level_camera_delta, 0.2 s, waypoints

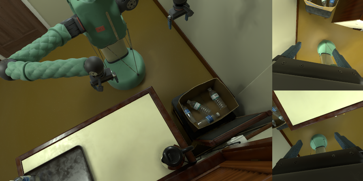R -310 902 398, -2 100 -3, -93 -3 -37, 110. L 117 934 803, 0 100 -2, -89 -1 -45, 107. Camera 2092, -15 92 36, 99 16 0

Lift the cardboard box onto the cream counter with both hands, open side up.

R539522516497509501495 L525543519498500499500
